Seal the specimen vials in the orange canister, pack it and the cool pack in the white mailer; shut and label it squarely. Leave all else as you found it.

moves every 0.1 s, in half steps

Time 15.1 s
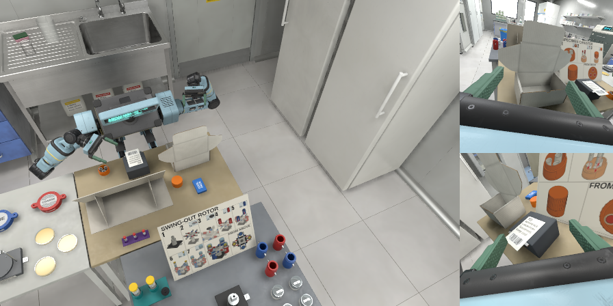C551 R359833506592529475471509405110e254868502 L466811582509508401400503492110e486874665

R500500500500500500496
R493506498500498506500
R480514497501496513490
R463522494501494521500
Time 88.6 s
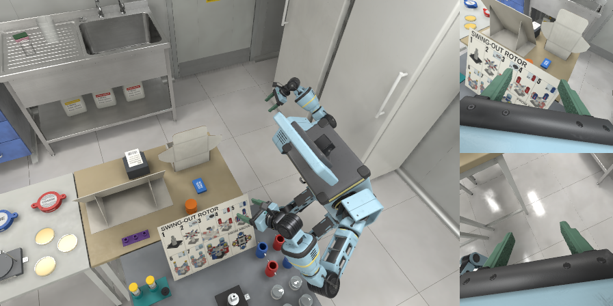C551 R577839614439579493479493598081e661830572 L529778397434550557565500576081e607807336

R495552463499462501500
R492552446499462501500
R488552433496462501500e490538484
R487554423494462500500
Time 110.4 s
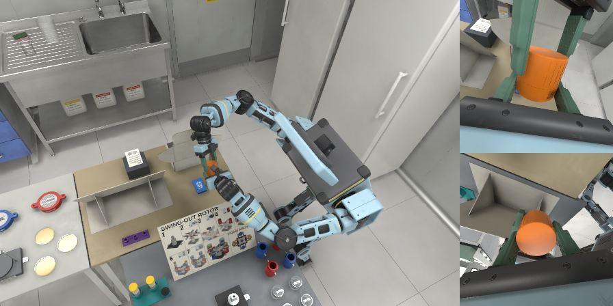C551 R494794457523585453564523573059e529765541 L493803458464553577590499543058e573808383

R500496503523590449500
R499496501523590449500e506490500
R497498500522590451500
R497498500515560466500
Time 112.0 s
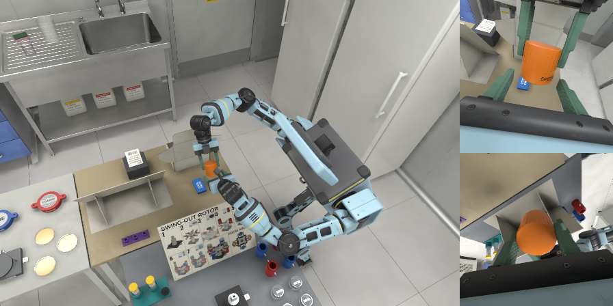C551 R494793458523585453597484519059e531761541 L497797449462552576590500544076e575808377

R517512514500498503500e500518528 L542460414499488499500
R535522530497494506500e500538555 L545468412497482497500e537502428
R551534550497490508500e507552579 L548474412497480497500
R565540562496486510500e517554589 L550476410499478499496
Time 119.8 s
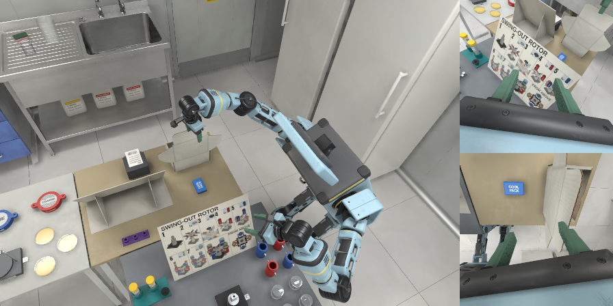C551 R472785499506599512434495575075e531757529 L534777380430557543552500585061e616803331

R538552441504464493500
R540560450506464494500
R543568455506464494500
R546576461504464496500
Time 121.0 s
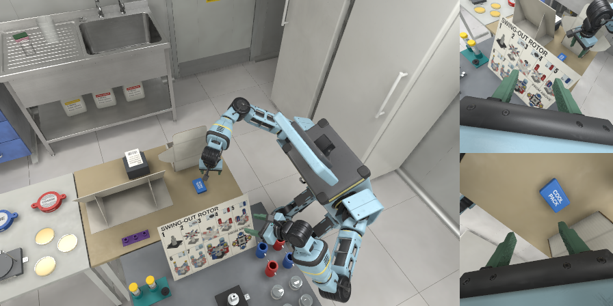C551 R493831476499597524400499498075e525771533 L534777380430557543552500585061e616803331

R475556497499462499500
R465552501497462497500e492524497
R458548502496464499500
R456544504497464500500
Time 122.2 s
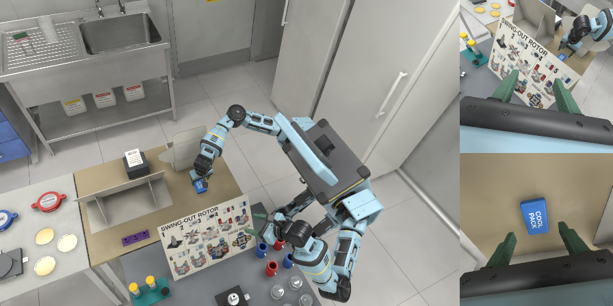C551 R478850477490598518412500452075e522781532 L534777380430557543552500585061e616803331

R499524504500502500500
R497548508500506500500
R494560511500506500500
R494560511500506500500
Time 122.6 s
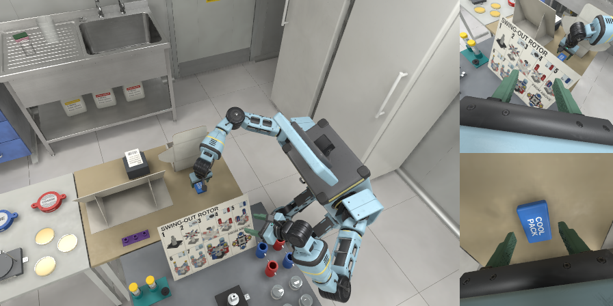C551 R478860478491598518411500455075e521785533 L533777380430557543552500585061e616803331

R496554510
R497544508
R497526506
hold
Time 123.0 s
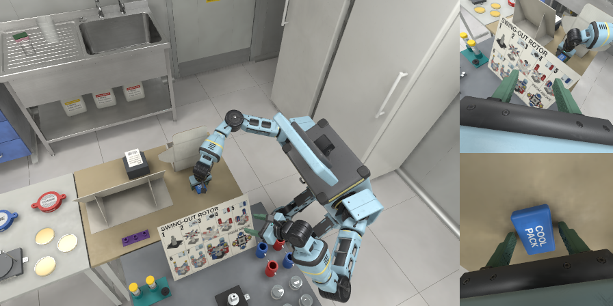C551 R477868480491598518410500456075e520790533 L533777380430557543552500585061e616803331

hold
R501500499500500500468
hold
hold
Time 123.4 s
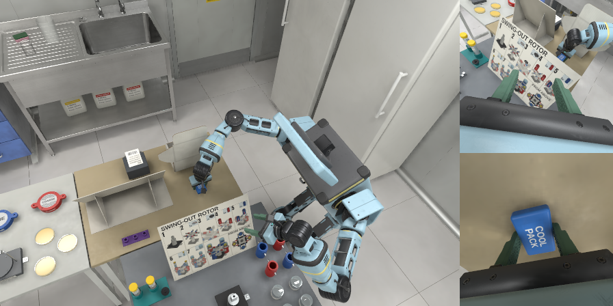C551 R477868480491598518410500456055e520790533 L534777380430557543552500585061e616803331

R500500500
hold
hold
R501474499e504480501
R510448496497500500500
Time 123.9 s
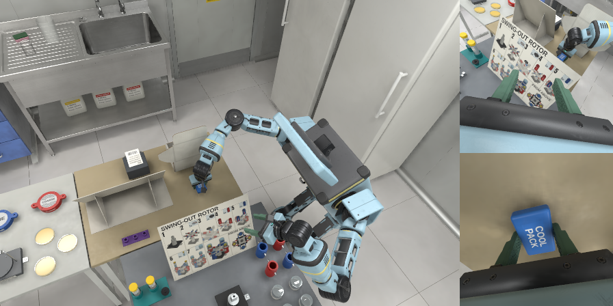C551 R477864479491598518410500456054e520789533 L533777380430557543552500585061e616803331

R536430482487502498500
R561428471477504497500
R574424464470506495500
R580428462468506495500
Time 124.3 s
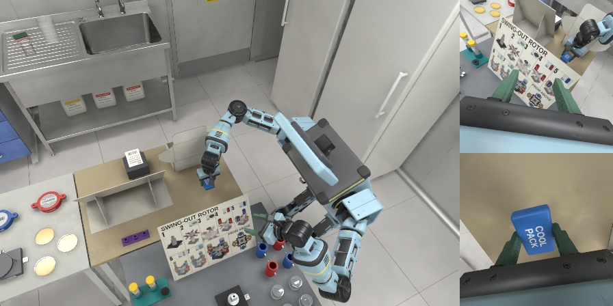C551 R488851474493600504409495458054e523782541 L534777380430557543552500585061e616803331

R583428459468506495500e522476548
R583428459469506494500e521478541
R583428459468506492500e519484537
R583428459466506494500e521486539
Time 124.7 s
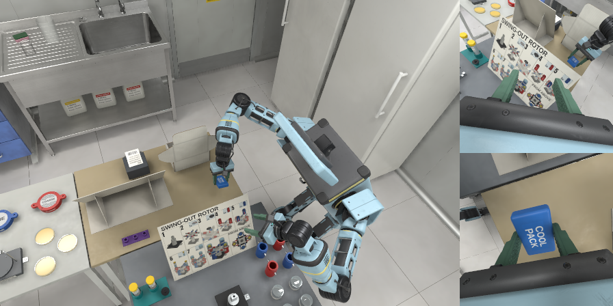C551 R508834465497598478407489465054e528778551 L534777380430557543552500585061e616803331

R583428462468506495500e519488534
R583426462468506495500e518490530
R581426460468506492500e518484524
R578428460469506494500
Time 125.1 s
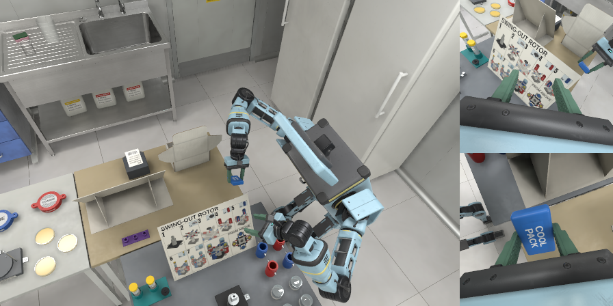C551 R526818457499590456405485473054e532774557 L534777380430557543552500585061e616803331

R566440467473504495500
R551454475479504495500e501508507
R527474488489502497500e496514501
hold
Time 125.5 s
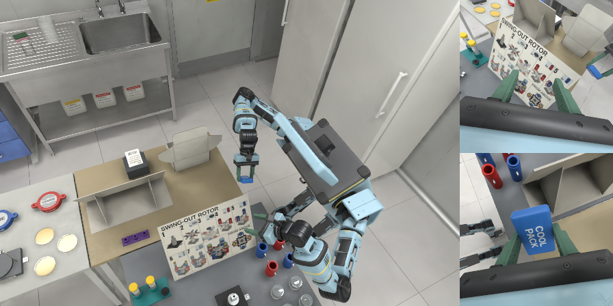C551 R535810453499584446404484477054e532774559 L534777380430557543552500585061e616803331

hold
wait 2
B499499501
B498497502
B497495504
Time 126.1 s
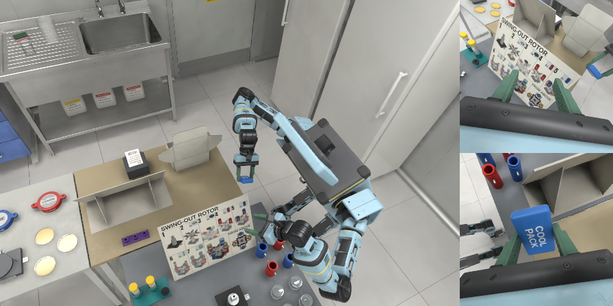C551 R535810453500584446404485477054e532775559 L534777380430557543552500586061e616803331

B496493506
B495491507
B494490508
B493488510
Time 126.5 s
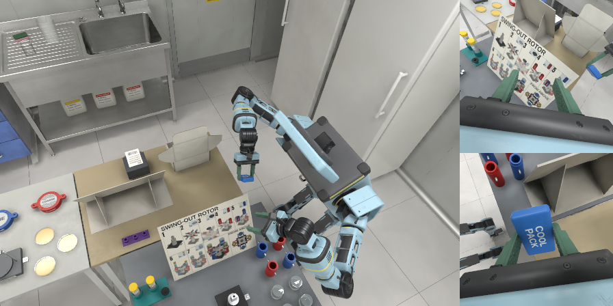C551 R535810455501584446404485475054e531775561 L536777383429557541550500587061e619803335

B492485512
B490483513
B489482514
B488480516
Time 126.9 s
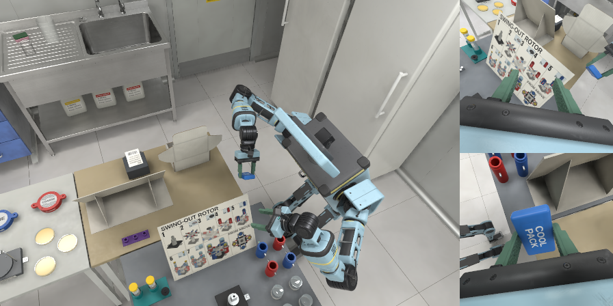C551 R537810459503584446406485471054e528775565 L540777387428557538547500588061e626803342

R501500499 B488478517
R500500500 B487476519
B486475520
B485473521
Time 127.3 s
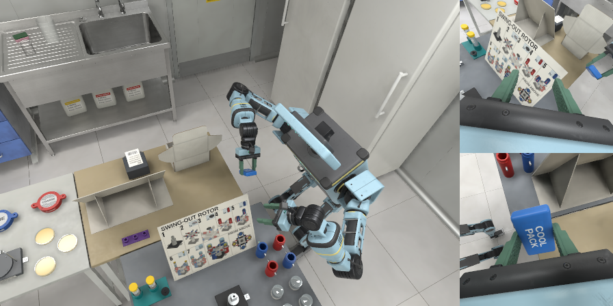C551 R539810464506584446407485466054e524775569 L546777392426557534542500591061e634803353

B484472522
B483471523
B482469525
B482467526
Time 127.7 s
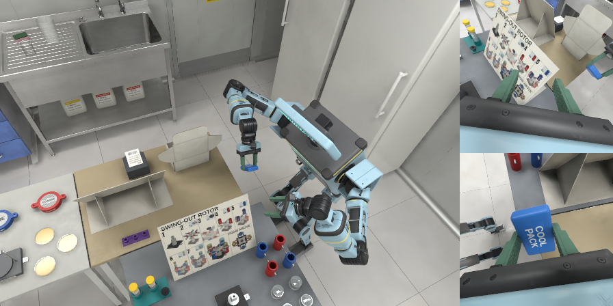C551 R541810471510584447410485459054e519775575 L553777400423557529535500594061e643803367

B481466526
B480465527
B480464528
B480463529
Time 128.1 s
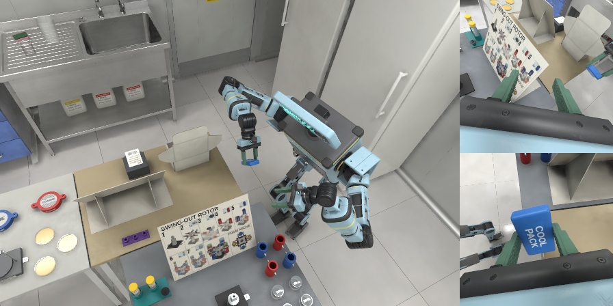C551 R542810480514584448414485452054e512775582 L561777410421557523527500596061e653803384

B479462530
B478461531
B478461531
B478460531
